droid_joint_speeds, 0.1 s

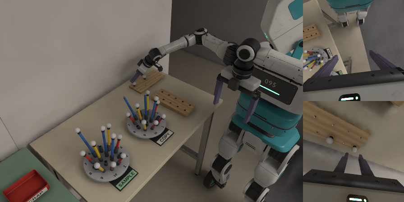R joints 104 113 -114 95 -126 57 -122, 291 -767 73, 26 -51 -82, 89 45 0, 42. L joints 128 7 -93 83 -52 96 -102, 372 -29 357, 0 0 -100, 0 100 0, 128. Torso joints 393. Base. Camera 1049 285 988, -50 -57 -65, -75 66 0

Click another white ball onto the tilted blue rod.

[-0.08, -0.10, -0.29, -0.10, -0.09, -0.31, 0.24, 0.67, 0.00, -0.01, 0.00, -0.01, 0.00, 0.00, 0.00, 0.00, 0.000, 0.000, 0.000, 0.00]
